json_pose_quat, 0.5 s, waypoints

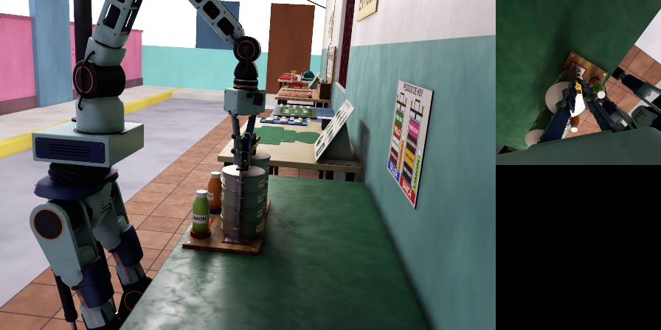R 449 -54 261, 0 0 -100, -70 -71 0, 14. Base. Camera 607 -1243 548, -11 96 -25, 99 13 5
{"arm": {"position": [0.449, -0.054, 0.261], "rotation": [0.002, -0.926, 0.378, 0.001], "gripper": 0.014}, "base": [0.000, 0.000, 0.000]}

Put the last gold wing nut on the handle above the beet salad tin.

{"arm": {"position": [0.449, -0.054, 0.257], "rotation": [-0.002, -0.569, 0.822, 0.004], "gripper": 0.000}}
